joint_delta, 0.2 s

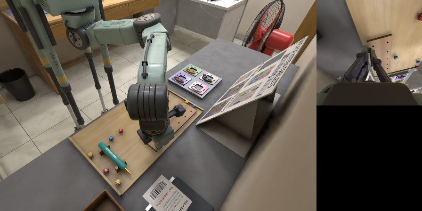R joints -21 106 94 69 -100 -107 53, 805 -86 57, -9 27 -96, -98 15 14, 4. Torso joints 571. Base. Camera 996 -302 520, -48 50 -72, 70 72 3

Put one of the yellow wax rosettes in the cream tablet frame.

R547513543502527455443496 B500500500
